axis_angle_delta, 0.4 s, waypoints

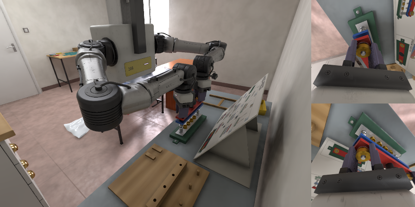R 415 -95 136, 0 0 -100, -74 67 0, 29. L 413 89 136, 0 0 -100, 86 -51 0, 29. Base. Camera 676 -587 472, -56 68 -47, 78 62 -4

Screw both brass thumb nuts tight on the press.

right position: 0.1 0.1 0.0; rotation: 0.00 0.00 -1.00 52.3; gripper: 0.0
left position: 0.2 0.1 0.0; rotation: 0.00 0.00 -1.00 51.7; gripper: 0.0
base: 0.0 0.0 0.0
